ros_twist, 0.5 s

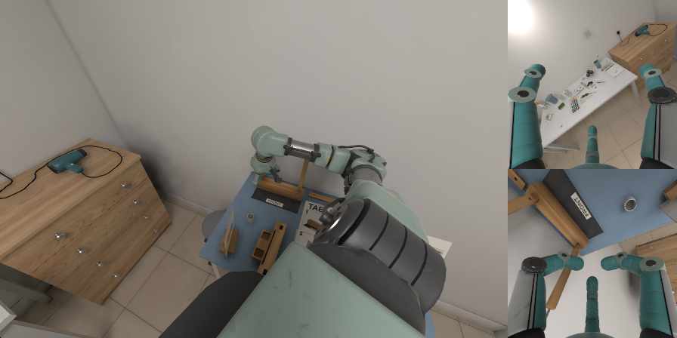R 425 -498 244, 24 -25 -94, 71 70 0, 29, tips 0 -22 133, 20 11 132, -19 11 133. L 215 592 665, 95 9 -30, 8 -100 -4, 142, tips 0 82 147, 71 -41 147, -71 -41 147. Base. Head -48 43. Camera 79 -62 789, 49 -55 -68, -74 -67 0

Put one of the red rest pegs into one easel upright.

right_twist: {linear: {x: -0.080, y: -0.069, z: -0.017}, angular: {x: -0.20, y: 0.51, z: 0.41}}
right_gripper: {position: 0.029}
right_thumb: {thumb_x: 0.000, thumb_y: 0.000, thumb_z: 0.000}
right_index: {index_x: 0.000, index_y: 0.000, index_z: 0.000}
right_middle: {middle_x: 0.000, middle_y: 0.000, middle_z: 0.000}
left_twist: {linear: {x: 0.000, y: 0.000, z: 0.000}, angular: {x: 0.00, y: 0.00, z: 0.00}}
left_gripper: {position: 0.142}
left_thumb: {thumb_x: 0.000, thumb_y: 0.000, thumb_z: 0.000}
left_index: {index_x: 0.000, index_y: 0.000, index_z: 0.000}
left_middle: {middle_x: 0.000, middle_y: 0.000, middle_z: 0.000}
cmd_vel: {linear: {x: 0.000, y: 0.000}, angular: {z: 0.000}}
head: {pan: 0.00, tilt: 0.00}
